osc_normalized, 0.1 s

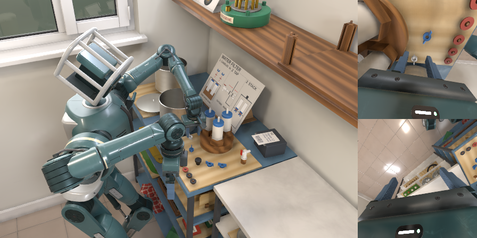R 347 -333 350, 0 0 -100, 0 100 0, 110. L 404 233 87, 0 16 -99, -95 -29 -4, 44. Base. Camera 407 -1049 1108, -5 81 -59, 100 6 0

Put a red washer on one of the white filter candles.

[0.000, 0.000, 0.000, 0.000, 0.000, 0.000, -1.00, -0.024, 0.082, -0.039, 0.021, 0.018, -0.095, 0.19, 0.000, 0.000, 0.000]
